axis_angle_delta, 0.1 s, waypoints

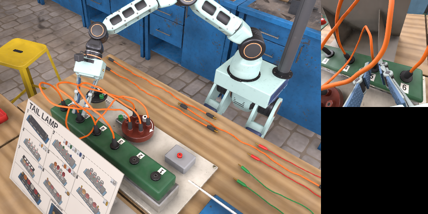R 716 -282 151, 67 31 -67, 50 -86 9, 21. Base. Camera 1143 438 905, -57 -47 -68, -65 76 2

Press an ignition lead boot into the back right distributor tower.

position: -6.0 -2.6 3.8; rotation: -0.43 0.73 0.54 8.8
base: 0.0 0.0 0.0
